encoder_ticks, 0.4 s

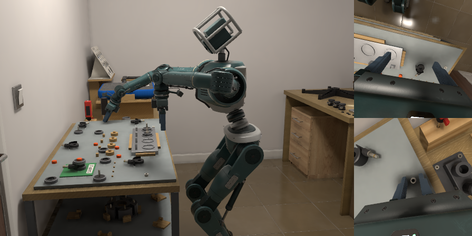R joints 93 39 -120 56 -91 43 39, 680 -395 32, 48 -13 -87, -25 -97 0, 31. L joints 130 71 -122 122 -77 89 -133, 362 310 172, 0 0 -100, 0 100 0, 110. Torso joints 340. Base. Camera 448 1873 585, -9 -97 -24, -99 10 -2
3102,2496,688,2685,1010,2540,2487,31,3524,2861,661,3441,1175,3060,539,110,340,0,0,2048

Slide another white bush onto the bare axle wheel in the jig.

3102,2494,687,2684,1008,2540,2496,0,3524,2861,661,3441,1175,3060,539,110,340,0,0,2048
